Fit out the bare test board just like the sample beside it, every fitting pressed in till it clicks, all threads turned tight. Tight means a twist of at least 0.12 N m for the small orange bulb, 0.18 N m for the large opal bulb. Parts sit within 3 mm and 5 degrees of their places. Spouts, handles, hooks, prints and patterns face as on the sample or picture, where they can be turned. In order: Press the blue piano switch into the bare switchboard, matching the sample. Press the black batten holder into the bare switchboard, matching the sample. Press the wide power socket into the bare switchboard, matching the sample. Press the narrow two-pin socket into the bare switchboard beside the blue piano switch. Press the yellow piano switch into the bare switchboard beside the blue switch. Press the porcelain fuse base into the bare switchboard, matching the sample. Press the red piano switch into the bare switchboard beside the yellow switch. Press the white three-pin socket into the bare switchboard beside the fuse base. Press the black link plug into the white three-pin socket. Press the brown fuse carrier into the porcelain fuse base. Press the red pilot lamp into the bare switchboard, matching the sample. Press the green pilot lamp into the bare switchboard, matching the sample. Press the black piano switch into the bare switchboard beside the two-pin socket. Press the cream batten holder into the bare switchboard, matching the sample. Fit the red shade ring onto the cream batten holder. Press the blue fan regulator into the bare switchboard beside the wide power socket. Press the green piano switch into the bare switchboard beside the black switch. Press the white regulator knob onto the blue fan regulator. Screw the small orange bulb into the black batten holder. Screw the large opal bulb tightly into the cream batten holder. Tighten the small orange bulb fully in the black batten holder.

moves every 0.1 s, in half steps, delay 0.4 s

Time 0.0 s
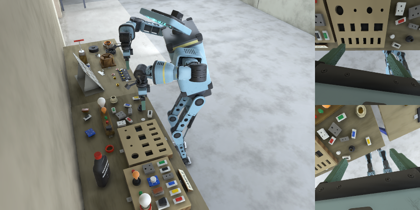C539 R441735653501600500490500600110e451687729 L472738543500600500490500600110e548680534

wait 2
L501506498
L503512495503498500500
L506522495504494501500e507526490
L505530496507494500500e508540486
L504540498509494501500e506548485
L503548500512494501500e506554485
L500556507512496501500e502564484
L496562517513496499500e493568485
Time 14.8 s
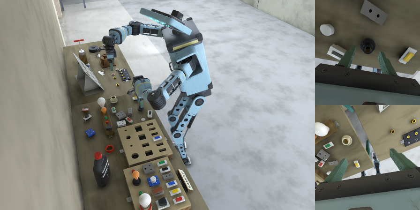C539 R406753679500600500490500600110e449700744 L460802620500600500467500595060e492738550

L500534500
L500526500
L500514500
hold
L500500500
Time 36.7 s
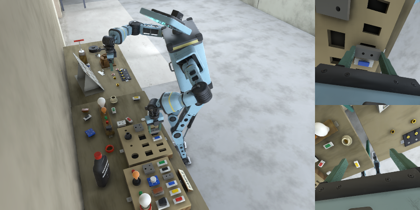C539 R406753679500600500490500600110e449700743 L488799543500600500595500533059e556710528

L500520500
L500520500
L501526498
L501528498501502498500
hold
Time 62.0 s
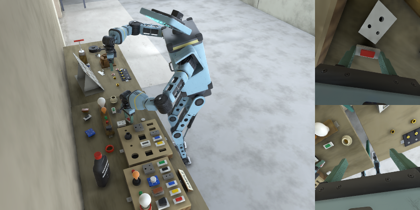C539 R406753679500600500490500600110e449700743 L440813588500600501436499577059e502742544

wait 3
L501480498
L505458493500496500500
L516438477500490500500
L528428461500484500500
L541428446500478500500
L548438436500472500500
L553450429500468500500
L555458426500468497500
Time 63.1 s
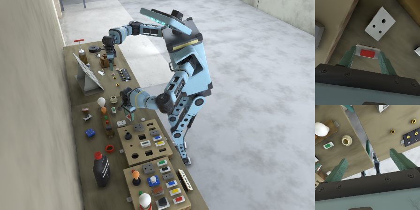C539 R405753679500600500490500600110e449700744 L444799582499600501430499571059e507736539

L557464423500468497500
L559470424500466500500
L560476422500466500500
L560480420500466500500
L560488420500466500500
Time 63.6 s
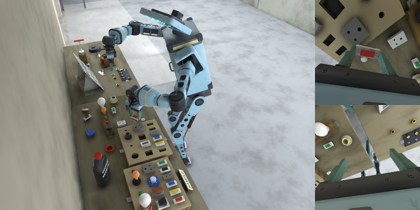C539 R405753679500600500490500600110e449700744 L457788565500600501414500551059e526724530

L560494420498464499500
L560500420500464497500
L561506418500466500500e559466507
L561514418500466500500
L560520420500464500500
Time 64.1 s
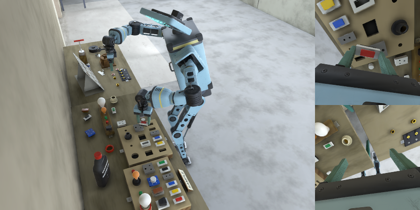C539 R406753679500600500490500600110e449700744 L473783543500600500402500520059e547711527

L558526421498466499500
L557532423498468499500
L551536431500470500500
L544540441500474500500
L531538460498484499500
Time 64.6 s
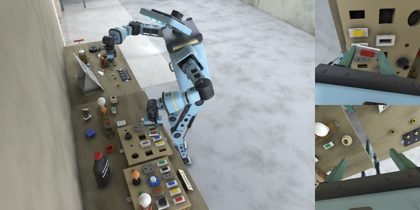C539 R406753679500600500490500600110e449700744 L489788521500600500401500487059e560703529

L515532479498492499500
L505518493
L501506498
hold
hold
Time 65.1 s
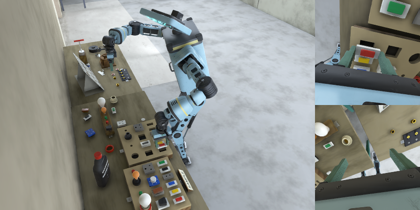C539 R406753679500600500490500600110e448701744 L499798508501600500405501468059e562702530

L500508500500498500500
L502516501
L502520501
L500520500
L500520500
L500520500
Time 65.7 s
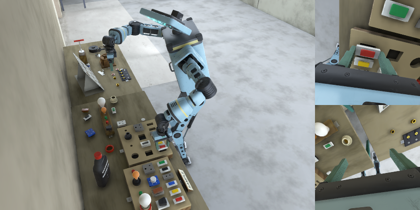C539 R406753679500600500490500600110e448701744 L500800508501600500406501467059e561703529

L500518500
L499524502500500500500
hold
hold
hold
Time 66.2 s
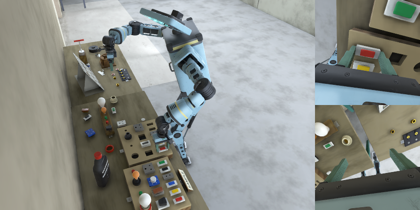C539 R406753680500600500490500600110e449700744 L500803508500600500406500467059e559704529

hold
L499512502
L499500502
L499496502
hold
hold
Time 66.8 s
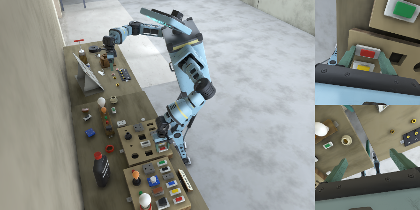C539 R406754680500600500490500600110e448701744 L500803508500600500406500467059e559704529

hold
L500500500500500500500
hold
hold
hold
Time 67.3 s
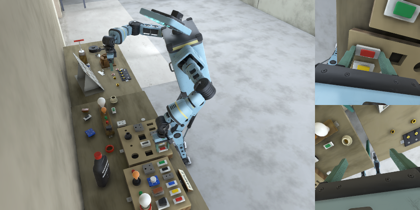C539 R406753679500600500490500600110e448700744 L500803508500600500406500467059e559704529

L500500500500500500510
L500500500500500500509
L500498500
L500484500
L499464502
L500456500
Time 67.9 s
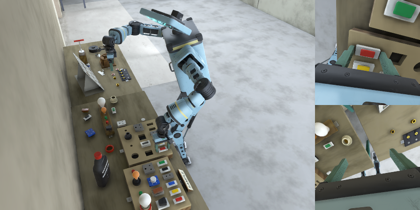C539 R405753679500600500490500600110e449701744 L500803508500600500406500467068e559704529

L502460501
L500476500
L500490500
hold
hold
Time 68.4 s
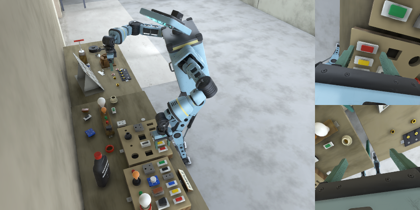C539 R406753679500600500490500600110e448701744 L500795508500600500406500467068e563701530

hold
B501503504
B502507509
B504511514
B505515518
B506519523
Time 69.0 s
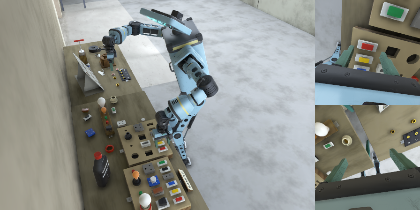C539 R405753679500600500490500600110e448701743 L500794508500600500406500467068e563701530

B507522527
B508525531
B508529535
B509532539
B510534542
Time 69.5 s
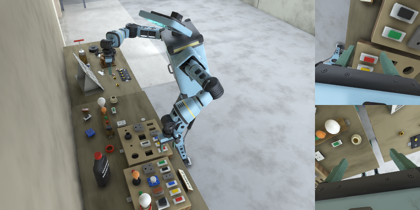C539 R404753659500600500483500598110e442701727 L511794496500600500408500460068e572701523

B511535544
B511537546
B511538547
B511539548
B511539548
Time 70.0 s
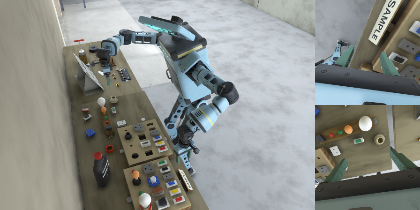C539 R405753616500600500467500594110e432701693 L538794472500600500416500445068e592700511

B511539548
B511538547
B511537546
B511536545
B510534542
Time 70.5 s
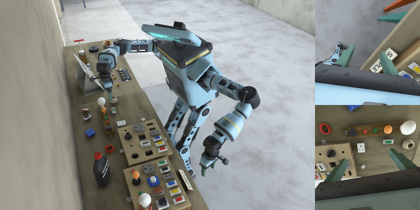C539 R414753575500600500452500588110e428701651 L568794454500600500426500432068e617700500

B509532540
B509529536
B508527533
B507523529
B506520525
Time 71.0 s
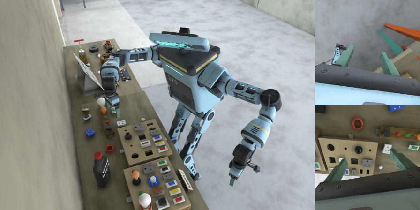C539 R429753535500600500438500579110e430701612 L600794441500600500438500421068e642701494

B505516520
B504512515
B503508510
hold
hold
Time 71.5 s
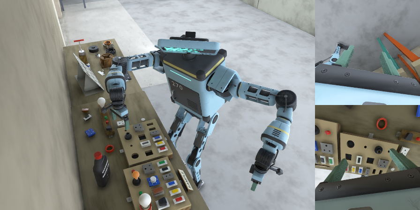C539 R442753511500600500430500572110e435701588 L622794436500600500447500415068e658701493

hold
hold
hold
R499502502500500500460
R496510519500504500460
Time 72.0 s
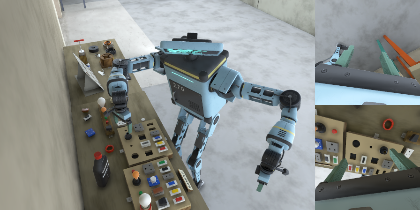C539 R444753507500600500429500571110e436701584 L626794435500600500448500414068e660701493

R491522540500508500460
R485538566500512500469
R483550583500516500500
R480554591500520500500
R479554595501520498500
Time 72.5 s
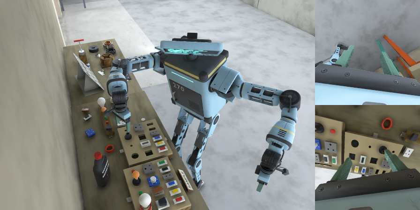C539 R443757513500600500432500573065e433702588 L626794435500600500448500414068e660701493

R479554595501518498500
R481556597501518498500
R480556594500520500500
R480556594500520500500e489518588
R479556595502518501500e495516590
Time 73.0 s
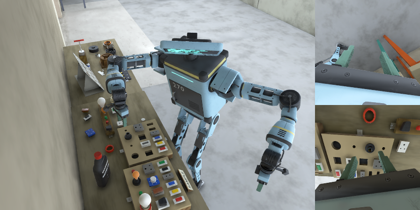C539 R437771538500600500446500584055e423708611 L626794435500600500448500414068e660701493

R480556594503518500500e500518586
R480560591501518498500
R481568585500516500500
R483572569500514500500
R490578552500510500500
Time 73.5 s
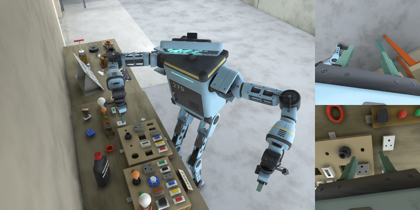C539 R433785561500600500460500592055e421713635 L626794435500600500448500414068e661700493

R495566528500506500500
R496548512
R499524502
hold
R500500500
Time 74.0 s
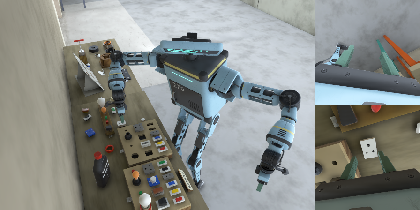C539 R429804577500600500471500596055e423721649 L626794435500600500448500414068e660701493

hold
hold
R496504499
R494512498502502501500
R496520499
R498522499
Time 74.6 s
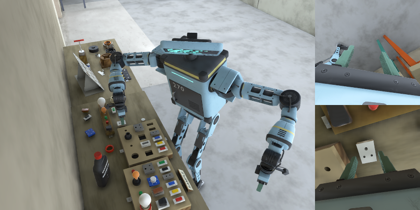C539 R429807578500600500471500596055e423722649 L626794435500600500448500414068e660701493

R500520500
R500516500
hold
hold
R500500500500500500460
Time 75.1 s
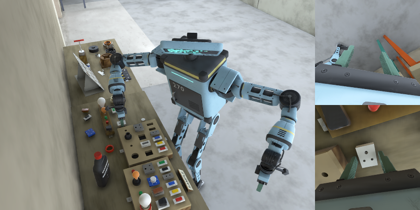C539 R428811577500600501472499596055e423724647 L626794435500600500448500414068e660701493

R500500500500500500460
R500500500500500500460
R500500500500500500490
R500500500500500500490
R500500500500500500490
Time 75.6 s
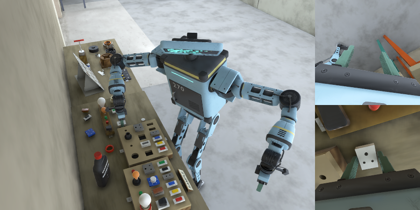C539 R428812577500600501472499596044e423724647 L626794435500600500448500414068e660701493

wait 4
R501480498
R503458495e498478506
R512436479e496470495
R525424464e493472478
R538428443e491478457
R546440432500498500500e491484437
R552452424498498499500e493486424
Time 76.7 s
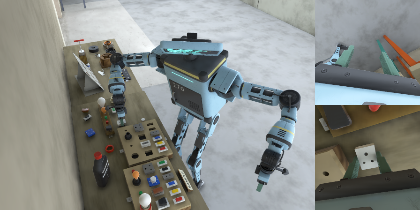C539 R429806577500600501472499596043e423721647 L626794435500600500448500414068e661700493

R557462420e497488414
R556468417
R556472417500498500500
R560482415
R559486414
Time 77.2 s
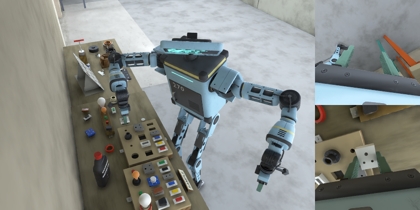C539 R442789558500600500471500596043e421716630 L626794435500600500448500414068e660701493

R559494414498498499500
R559500414
R560508415e542504407
R559514417499498502500
R557518416
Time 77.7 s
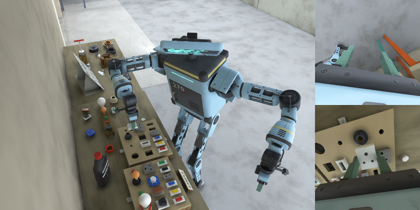C539 R456784537500600501470499595043e426716604 L626794435500600500448500414068e660701493

R556526417
R550532425
R544538438498498499500
R529536459
R513532478
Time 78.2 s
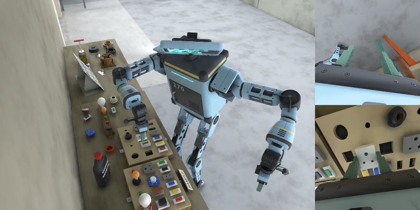C539 R473789512500600501468499595043e439719580 L626794435500600500448500414068e660701493

R504518491499500502500
R501506498
hold
hold
hold
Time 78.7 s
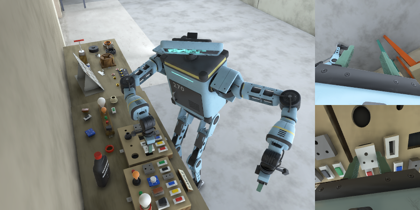C539 R480797502500600500467500595043e448725570 L626794435500600500448500414068e660701493

R498506499
R498514499
R498520499500498500500
R500522500
R500522500
R500520500
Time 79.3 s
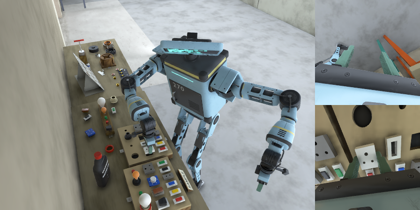C539 R480799502500600500467500595043e449726570 L626794435500600500448500414068e660700493

R500518500
R500524500
R500524500
hold
hold
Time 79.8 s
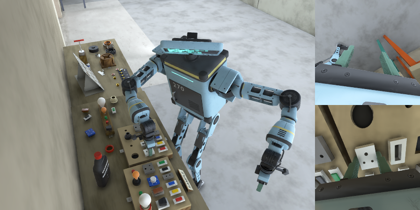C539 R480802502500600500467500594043e450728570 L626794435500600500448500414068e661700493

hold
R500510500
R500498500
R500496500
hold
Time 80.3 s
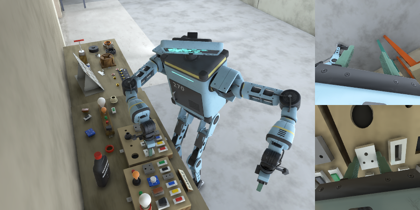C539 R480803502500600500467500594043e450728570 L626794436500600500448500414068e660701493

hold
hold
R500500500
hold
hold
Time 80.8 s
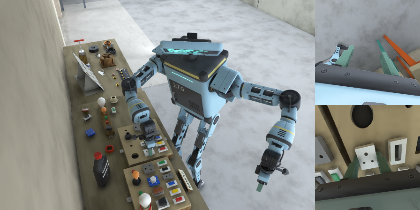C539 R480803502500600500467500594043e449728570 L626794435500600500448500414068e661700493

hold
R500500500500500500510
R500500500500500500508
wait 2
R500500500
R499484502
R498464503500502500500
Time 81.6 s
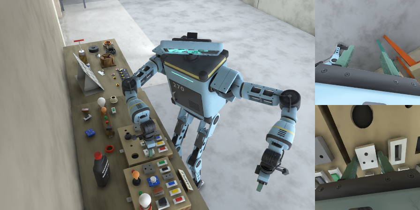C539 R480802502500600500467500594051e450728570 L626794435500600500448500414068e661700493

R485444514500510500500
R468434528500520500500
R447442543498534499500
R431464559501544498500
R424484566501548498500
R421492567500550500500
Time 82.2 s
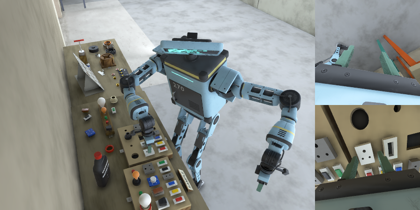C539 R476792505499600500474500597051e444722574 L626794435500600500448500414068e661700493

R421498569500550500500
R421502569501550498500
R420506568501550498500
R420510568500550500500
R423514568500548500500
